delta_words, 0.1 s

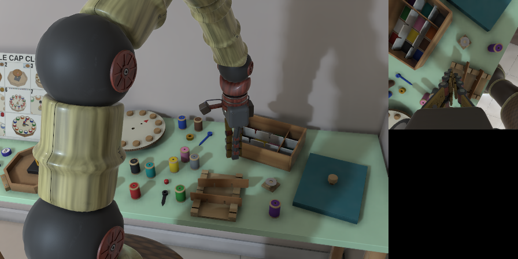R 75 734 843, 0 100 0, 18 0 -98, 0. Base. Camera 843, -3 61 79, 100 5 0

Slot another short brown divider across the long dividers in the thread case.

R left 19 down 6 near 22 cw 8 open 16
